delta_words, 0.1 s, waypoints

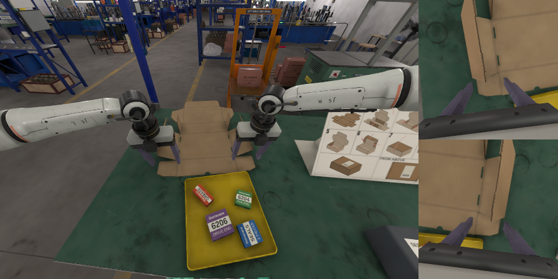R 148 447 343, -6 100 7, 100 5 8, 90. L -170 447 318, 5 100 7, 100 -6 7, 90. Base. Head 0 46. Camera 483, 0 72 70, 100 0 0

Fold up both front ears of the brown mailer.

R left 4 down 24 near 5 L right 5 down 24 near 4 B499500500 E498495
